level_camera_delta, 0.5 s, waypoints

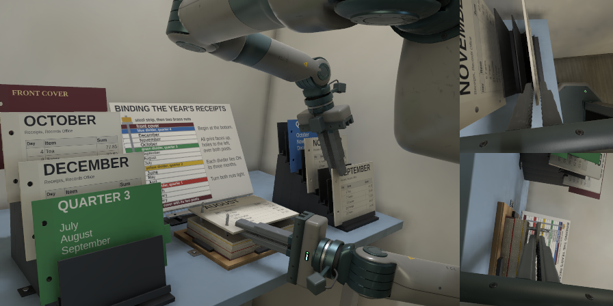R 57 317 751, -83 0 55, 0 -100 0, 4. L 302 232 981, 40 91 6, 66 -24 -72, 14. Base. Camera 383, 2 21 98, 100 -10 0

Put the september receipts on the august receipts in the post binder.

R500499500501500500496 L500505499500500500500 B500500500
